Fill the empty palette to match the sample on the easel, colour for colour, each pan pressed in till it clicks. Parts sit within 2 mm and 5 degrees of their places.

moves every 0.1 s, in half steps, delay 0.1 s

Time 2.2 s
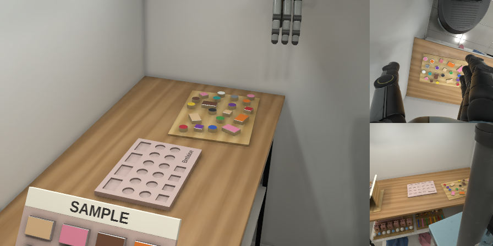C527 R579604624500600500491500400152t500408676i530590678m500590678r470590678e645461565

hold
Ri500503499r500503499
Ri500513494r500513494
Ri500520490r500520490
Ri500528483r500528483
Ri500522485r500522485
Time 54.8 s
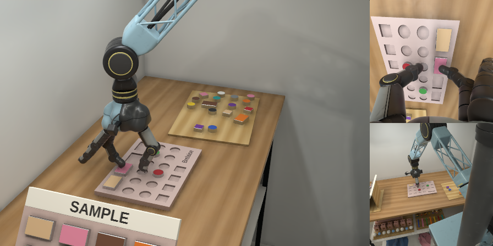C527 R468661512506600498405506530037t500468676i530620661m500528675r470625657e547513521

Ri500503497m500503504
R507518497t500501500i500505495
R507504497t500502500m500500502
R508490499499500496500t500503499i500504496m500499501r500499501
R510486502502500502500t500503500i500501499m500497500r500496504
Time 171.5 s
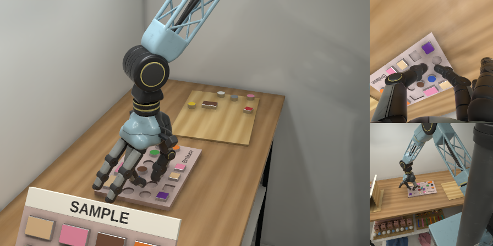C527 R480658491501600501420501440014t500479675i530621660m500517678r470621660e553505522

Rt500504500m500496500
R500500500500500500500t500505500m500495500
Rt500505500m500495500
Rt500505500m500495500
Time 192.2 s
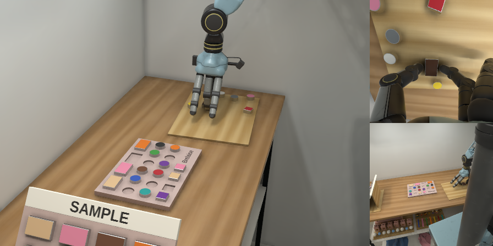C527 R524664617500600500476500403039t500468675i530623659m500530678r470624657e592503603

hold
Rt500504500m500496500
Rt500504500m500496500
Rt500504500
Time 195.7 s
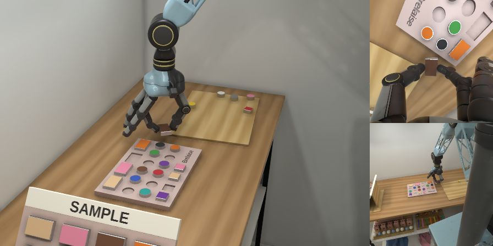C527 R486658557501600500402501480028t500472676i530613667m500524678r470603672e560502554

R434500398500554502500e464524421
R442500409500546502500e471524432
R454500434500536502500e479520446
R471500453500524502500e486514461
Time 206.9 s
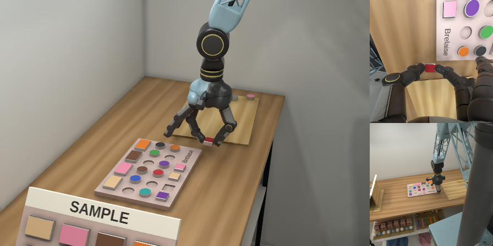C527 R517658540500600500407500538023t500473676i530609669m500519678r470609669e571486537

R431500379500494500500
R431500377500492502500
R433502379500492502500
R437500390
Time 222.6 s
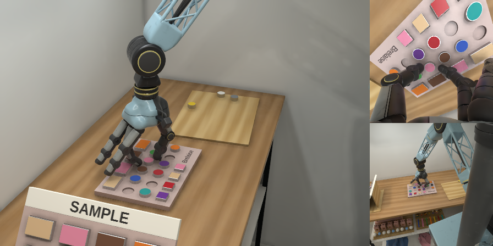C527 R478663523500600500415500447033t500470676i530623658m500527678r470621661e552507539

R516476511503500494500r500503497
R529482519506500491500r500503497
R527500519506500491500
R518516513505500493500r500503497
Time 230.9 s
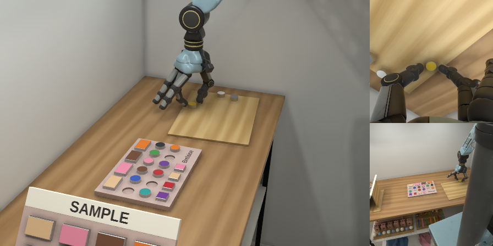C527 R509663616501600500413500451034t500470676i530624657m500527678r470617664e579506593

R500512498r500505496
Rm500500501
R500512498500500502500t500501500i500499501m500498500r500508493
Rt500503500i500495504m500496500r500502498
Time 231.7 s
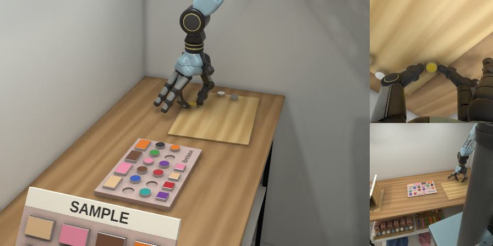C527 R509664616500600501413501451030t500471675i530619662m500525677r470614666e578506592

R498502498i500492505r500503498
Rt500504500i500494504m500498500r500501499
Ri500496503
Rm500498499
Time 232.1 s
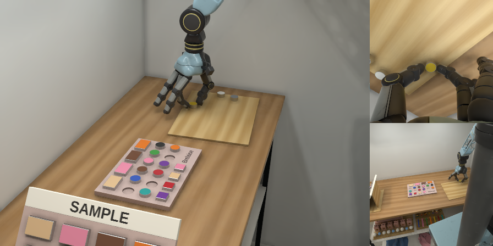C527 R509664616500600501413501451027t500473675i530610667m500522677r470615665e578506592

Rt500504499m500497499r500498501
Ri500499501r500497502
Rt500503500m500498500r500498501
Rt500501500m500499500r500501499
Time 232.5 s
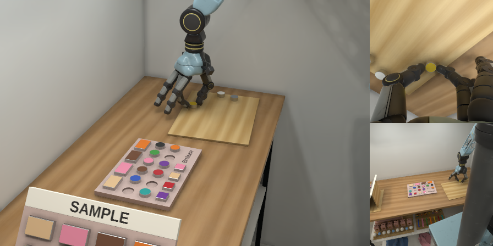C527 R509664616500600500413500451025t500473675i530609669m500522677r470613666e578506592

R498500498t500499500i500500499m500501500r500502499
hold
Rt500498500i500501499m500501500
Rt500498500m500502500
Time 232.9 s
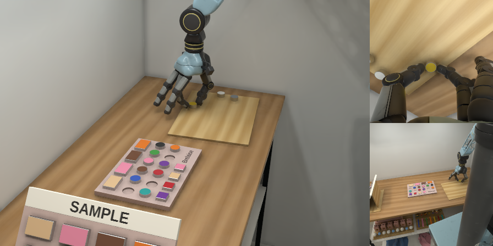C527 R509664616500600500413500451027t500473676i530608669m500523677r470615665e578506592

Rt500498500
R502498500t500498500
R502484500t500498500
R500470500i500503498m500501500r500502498
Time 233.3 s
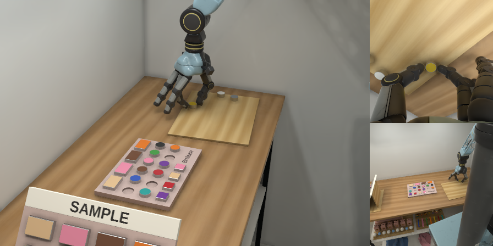C527 R509664616500600500413500451030t500471675i530609668m500524677r470615665e578506593

R498470500i500509494m500502500r500506495
R496480499i500511492r500508493
Ri500511492m500502501r500507494
Ri500508494r500505496
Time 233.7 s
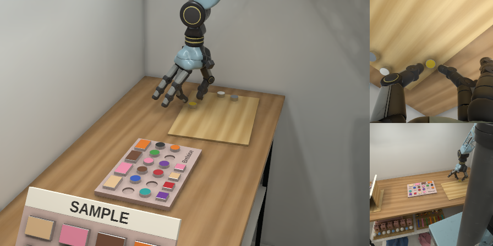C527 R509659616500600500413500451033t500470675i530618663m500526677r470620661e580503591

hold
Ri500502498
hold
R502506500
R504514501i500503497r500500499
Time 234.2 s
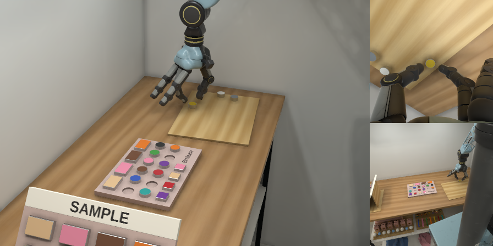C527 R509659616500600500413500451034t500470675i530623659m500527678r470624657e580503591

R504526503
R502532502r500501499
R500530500
R500520500
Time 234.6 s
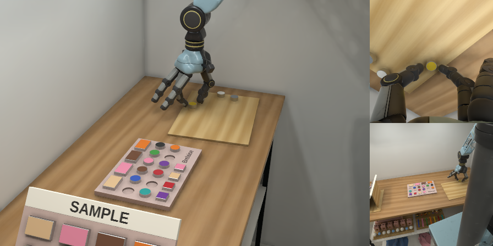C527 R509663616500600500413500451034t500470675i530622659m500527678r470624657e579505593

hold
Rt500500501
Rt500501500i500502498m500497499r500498501
R502514498t500502500i500499501m500495499r500494505
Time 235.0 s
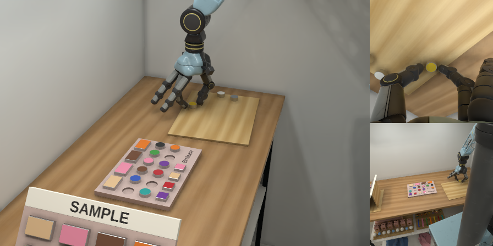C527 R509664616500600500413500451034t500470675i530622659m500527678r470625657e578506593

Ri500496503r500493506
R500508498i500496503r500493505
R498502498i500496503r500492506
R498500498t500501500i500494504r500492506
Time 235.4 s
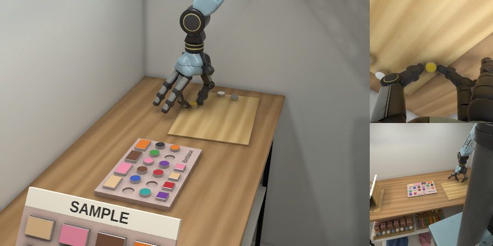C527 R509664616500600501413501451028t500471675i530618663m500523677r470617663e578506592

Rt500502500i500494505m500499500
Ri500494504m500499500r500495504
Rm500499500
Rt500502500i500500499
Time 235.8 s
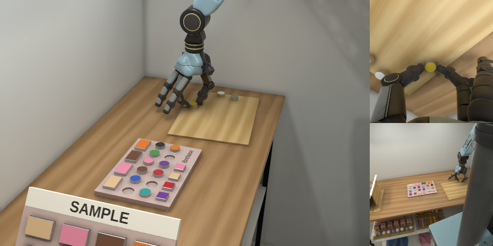C527 R509664616500600500413500451027t500472675i530611668m500522677r470610669e578506592

Ri500498501m500499500r500499500
R500500500r500501499
Rt500501500i500503498m500501500r500506496
R500498500t500499501i500511492m500504501r500513491
Rt500498501i500514489m500506501r500514489
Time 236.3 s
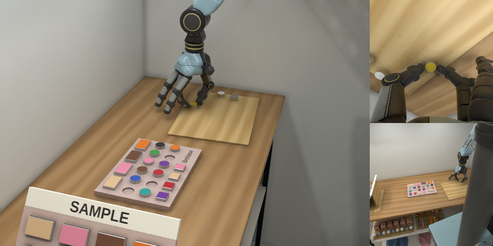C527 R509664616500600500413500451026t500473675i530611667m500522677r470612667e578506593

Ri500512491r500510491
hold
Rt500499500r500503497
R500496500r500503497
R500480500r500503497
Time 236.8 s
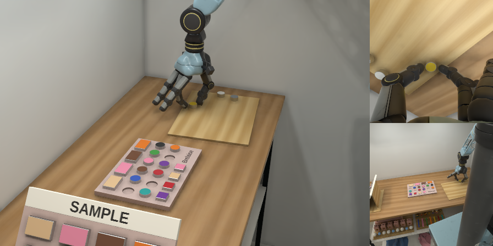C527 R509664616500600500413500451033t500471676i530625657m500527678r470619662e578506593

R500468500r500503497
R498472500r500503497
R498486498r500503497
R498496498
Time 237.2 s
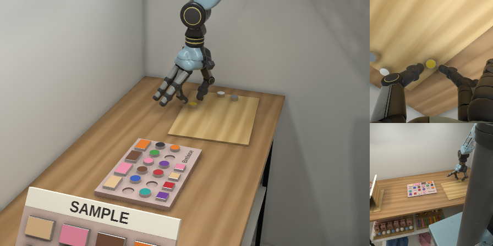C527 R509659616499600500413500451034t500471676i530625657m500527678r470617663e580503591

hold
hold
Rr500506495
R500502500
R502508502
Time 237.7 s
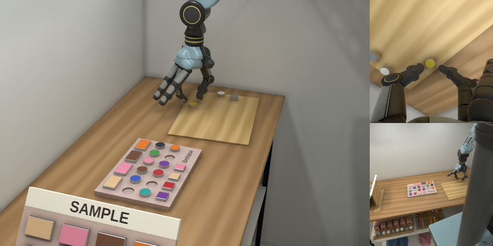C527 R509659616500600500413500451034t500471676i530625657m500527678r470616664e581503591

R504516503r500505496
R504528503r500505496
R502534500r500505496
R500528500r500504496
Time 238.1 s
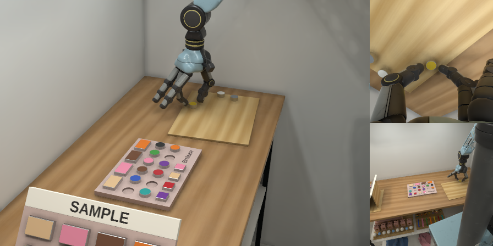C527 R509663616500600500413500451034t500471676i530625657m500527678r470621660e579504592

R500518500r500503497
hold
Rt500499501m500501501
Rt500501500i500498501m500497500r500498501
Rt500502500i500495504m500496500r500493506
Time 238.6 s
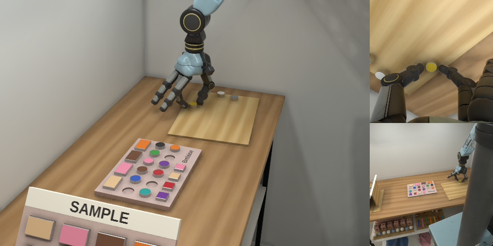C527 R509664616500600501413500451033t500471675i530625657m500528677r470624657e578506592

Ri500493506r500493506
R500506498i500492506r500494505
R500502498i500492506r500492506
Rt500503500i500492506m500497500r500492505
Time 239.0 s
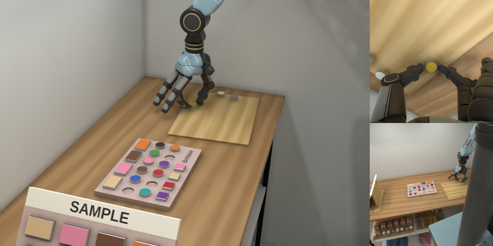C527 R509664616500600500413500451030t500471675i530617663m500525677r470617663e578506592

Ri500493505r500493505
Rt500503500r500495503
Rt500503500m500498500
Rt500503500
Rt500503500
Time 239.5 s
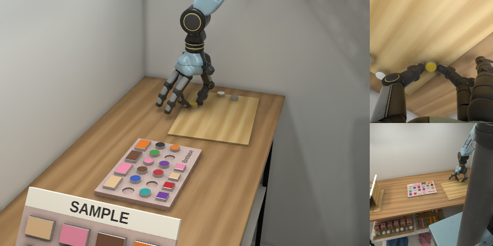C527 R509664616500600500413500451026t500473675i530609669m500522677r470608669e578506592

R500502498r500501500
R500498498t500501500i500505497m500501500r500506496
Rt500498500i500512491m500503500r500512492
R501498496t500497500i500515489m500505500r500515489
R503498496t500497500
R502502498i500506495
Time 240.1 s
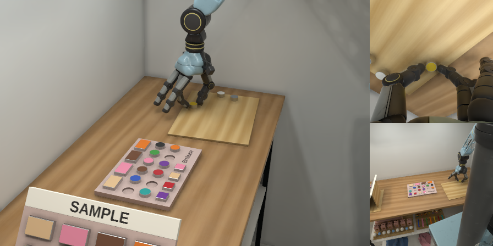C527 R509664616500600500413500451029t500472676i530619662m500525677r470619662e579506592

R502504500r500502498
hold
Rt500501501m500499501
Rt500504501m500496501
hold
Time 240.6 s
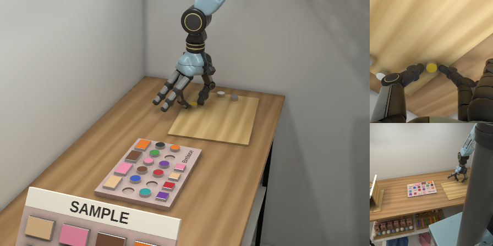C527 R510664616500600500413500451032t500472676i530624657m500527678r470622659e579505592

Rt500505500m500495500
Rt500506500m500494500
Rt500506500m500494500
Rt500502499m500497499
Rt500504498i500496503m500493497r500499500
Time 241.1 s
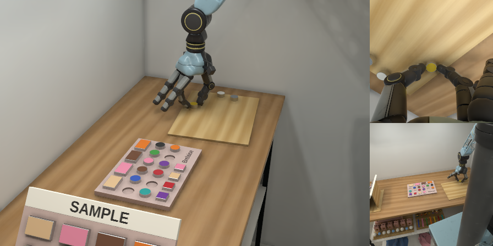C527 R510664616500600500413500451024t500475677i530624657m500523679r470622659e579505592

Ri500493506r500497503
Rt500506499i500493506m500493498r500495504
Ri500492506r500497503
Ri500492506r500497502
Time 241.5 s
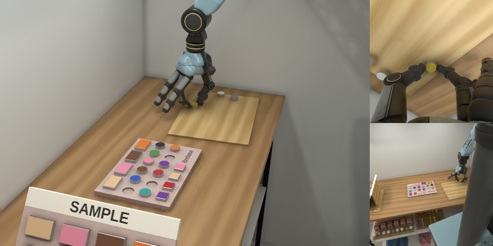C527 R510664616500600500413500451023t500475676i530618663m500522678r470617663e579505592

Ri500493505r500497502
Rt500505498i500493504
R498498498
R498490498i500496502
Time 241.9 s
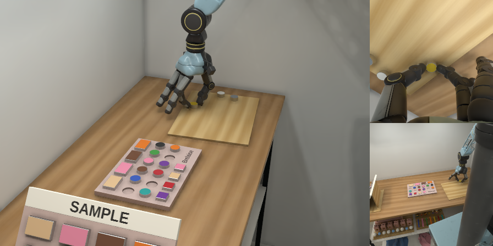C527 R510664616500600500413500451023t500476676i530609669m500522678r470610669e579505592

R500480500
R500474498
R496476489
R489480470
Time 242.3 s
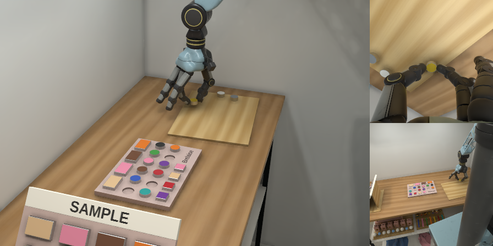C527 R510660615500600500413500451023t500476676i530606670m500522678r470609669e580503591

R478488438
R467494405
R459498382500498498500
R455500371
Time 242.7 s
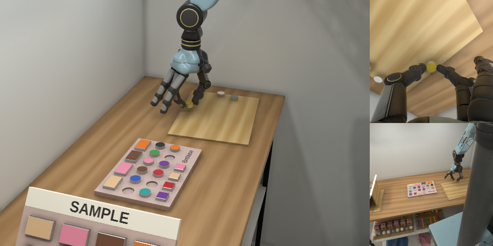C527 R505658601500600500413500451023t500476676i530606670m500522678r470609669e577500585

R456500365
R456500365500498500500
R456500365
R453500367
